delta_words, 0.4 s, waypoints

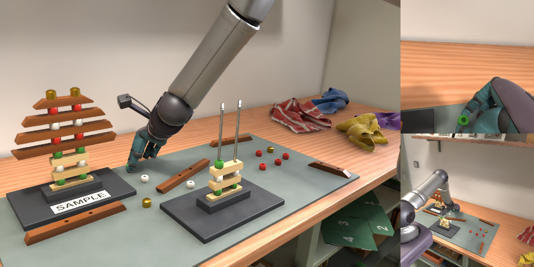R -163 371 785, -42 91 -8, -17 0 99, 5, tips 15 31 124, 16 59 126, 6 44 70, -9 40 63, -21 40 56. Base. Camera 394, 1 33 94, 100 -4 0

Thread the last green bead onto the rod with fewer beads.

R right 24 up 47 near 15 ccw 2 close 5t501511497i502489497m500500495r500500495l500501497 B500500500
